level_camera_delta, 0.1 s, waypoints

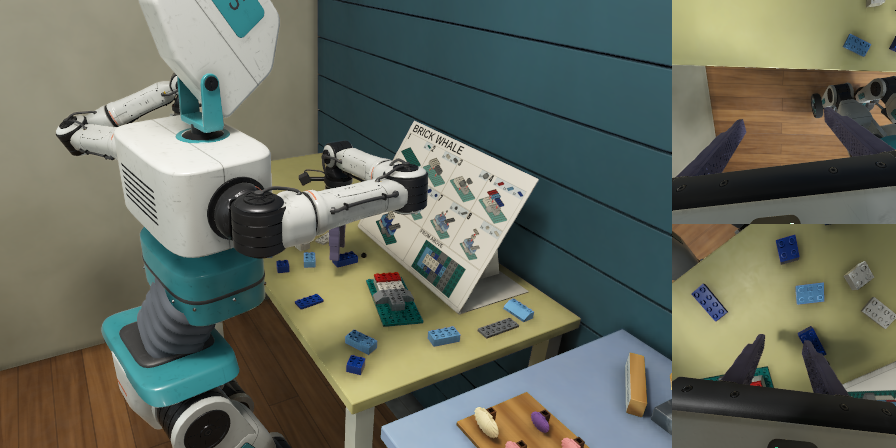R 14 715 1262, 0 100 -1, 20 1 98, 61. L -397 596 1467, 0 100 0, 61 0 -80, 128. Base. Camera 1569, 1 45 89, 100 -1 0

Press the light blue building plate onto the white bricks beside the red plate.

R468510516501510500500 L501500501500500500500 B500500500
